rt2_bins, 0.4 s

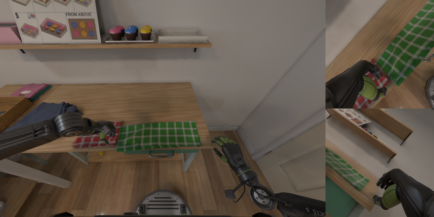R 347 -263 910, 70 19 -68, 66 18 73, 28, tips 15 25 124, 21 68 125, 4 69 125, -12 69 122, -28 71 109. L 370 265 938, -17 3 -98, -97 17 18, 32, tips 15 -24 125, 21 -71 126, 4 -71 125, -9 -33 67, -20 -34 63. Base. Head 0 46. Camera 102 0 1430, 70 0 -72, 0 -100 0

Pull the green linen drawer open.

0 106 158 118 130 118 121 181 128 128 128 128 128 128 128 128 128 128 128 128 128 128 128 128 128 128 128 128 128 171 128 128 128 128 128 128 128 128 128 128 128 128 128 128 128 128 128 128 128 128
